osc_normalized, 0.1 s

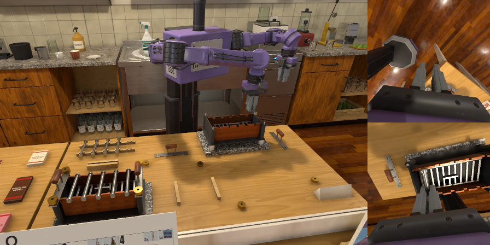R 477 -12 175, 0 -1 -100, -38 -92 1, 9. L 370 332 212, 0 0 -100, 100 6 0, 18. Base. Camera 1112 -771 636, -73 47 -49, 54 84 0

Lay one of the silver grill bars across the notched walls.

[0.001, 0.002, -0.017, 0.000, 0.000, 0.000, 1.00, 0.000, 0.000, 0.000, 0.000, 0.000, 0.000, 0.61, 0.000, 0.000, 0.000]
